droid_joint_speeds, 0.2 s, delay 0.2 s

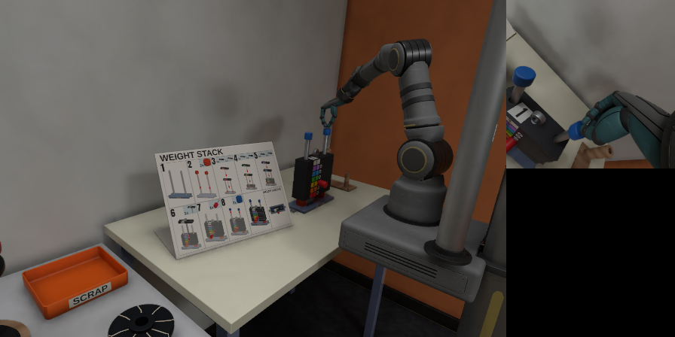R joints 12 16 -31 93 42 50 -62, 482 -240 312, 1 0 -100, 100 -1 1, 1, tips 13 33 103, 17 45 104, 3 48 104. Torso joints 590. Base. Camera -158 903 515, 63 -71 -30, -74 -67 5

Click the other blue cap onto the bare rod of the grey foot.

[0.01, 0.01, 0.02, 0.05, 0.04, -0.05, -0.05, 0.92, -0.006, -0.017, 0.010, 0.005, 0.021, 0.007, 0.000, 0.009, 0.005, 0.000, 0.000, 0.000, 0.00]
